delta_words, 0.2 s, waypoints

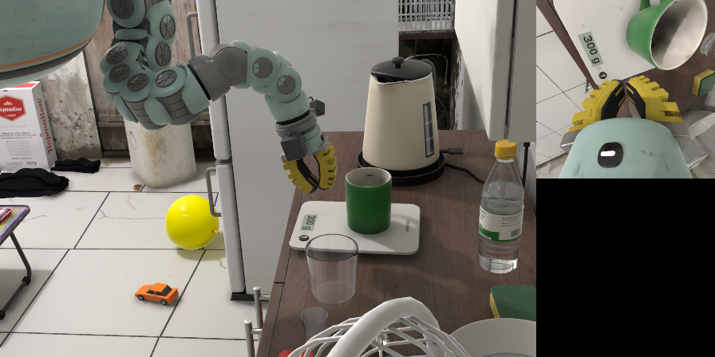R 43 566 1118, 28 96 -9, 92 -29 -26, 4. Camera 687, -3 44 90, 100 7 0

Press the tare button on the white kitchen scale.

R left 12 down 29 near 10 ccw 3 close 4
